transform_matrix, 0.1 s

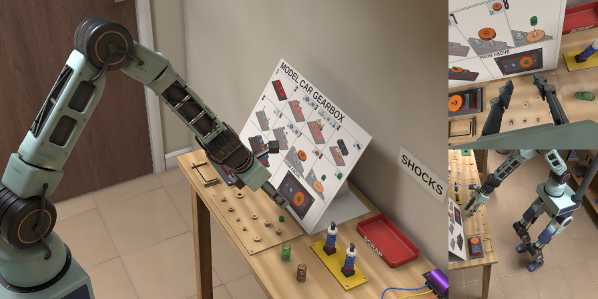R 623 -104 71, 54 -9 -84, -18 -98 -1, 55. Base. Camera -190 -873 1104, 50 60 -62, 76 -65 -1
matrix: 0.821 -0.179 0.542 0.623 -0.154 -0.984 -0.091 -0.104 0.549 -0.008 -0.836 0.071; gripper: 0.055
base: 0.000 0.000 0.000

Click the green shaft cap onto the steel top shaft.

matrix: 0.814 -0.219 0.537 0.619 -0.188 -0.976 -0.113 -0.131 0.549 -0.009 -0.836 0.055
